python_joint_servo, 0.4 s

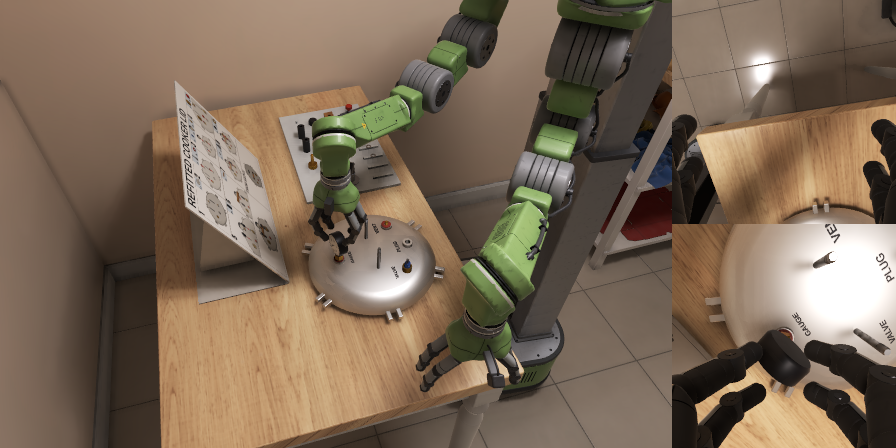R joints -40 35 30 39 133 130 21, 515 171 909, 0 0 -100, -88 47 0, 31, tips 18 -23 147, 18 23 146, -18 23 146, -18 -23 147. L joints 52 -8 80 37 125 142 -113, 356 552 938, 0 -1 -100, 100 -8 0, 126, tips 18 74 147, 18 -74 147, -18 -74 147, -18 74 147. Torso joints 718. Base. Camera 613 937 1730, -8 -69 -72, -99 15 -3
right.servo_j([-0.702, 0.602, 0.529, 0.672, 2.324, 2.268, 0.372])
right.gripper.move(0.031)
right.move_thumb(0.018, -0.023, 0.147)
right.move_index(0.018, 0.023, 0.146)
right.move_middle(-0.018, 0.023, 0.146)
right.move_ring(-0.018, -0.023, 0.147)
left.servo_j([0.912, -0.136, 1.404, 0.648, 2.176, 2.480, -1.964])
left.gripper.move(0.126)
left.move_thumb(0.018, 0.074, 0.147)
left.move_index(0.018, -0.074, 0.147)
left.move_middle(-0.018, -0.074, 0.147)
left.move_ring(-0.018, 0.074, 0.147)
torso.move(0.718)
base.move(0.000, 0.000, 0.000)

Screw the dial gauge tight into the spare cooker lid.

right.servo_j([-0.706, 0.583, 0.586, 0.589, 2.364, 2.190, -0.281])
right.move_middle(-0.018, 0.023, 0.147)
right.move_ring(-0.018, -0.023, 0.146)
